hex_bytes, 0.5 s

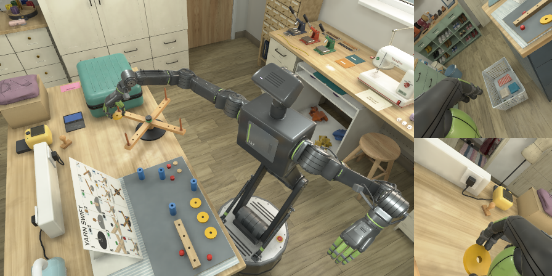R -462 945 1069, 1 100 1, -98 1 -20, 44, tips 15 15 124, 25 74 125, 6 75 125, -10 42 59, -21 41 54. L 471 944 395, 1 100 0, 86 0 52, 96, tips 15 12 123, 21 -106 124, 4 -106 125, -13 -107 122, -28 -104 102. Base. Camera 1150, 0 72 69, 100 0 0

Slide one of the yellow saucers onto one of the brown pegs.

27D8987F5805802C79B2B800800800800800800800800800800800800800800800800800800800800800000800800800800800800800800800800800800800800800800800800
